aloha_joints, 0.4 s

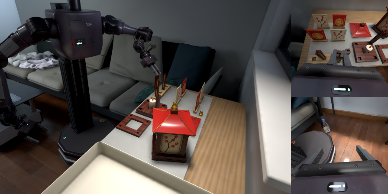R joints -43 48 -29 61 3 53 -166, 102 -365 523, 58 58 -57, 71 -71 0, 110. L joints 45 70 -46 131 -71 -52 -40, 507 274 929, 73 13 -67, 18 -98 0, 17. Torso joints 663. Base. Camera 1162 -515 1338, -60 63 -50, 70 71 5
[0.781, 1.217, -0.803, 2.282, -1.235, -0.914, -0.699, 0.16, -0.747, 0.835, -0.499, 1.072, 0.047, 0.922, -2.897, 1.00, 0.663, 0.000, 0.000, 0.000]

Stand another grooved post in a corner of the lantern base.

[0.720, 1.309, -0.801, 2.421, -0.998, -0.775, -0.991, 0.00, -0.747, 0.835, -0.499, 1.073, 0.047, 0.921, -2.897, 1.00, 0.663, 0.000, 0.000, 0.000]
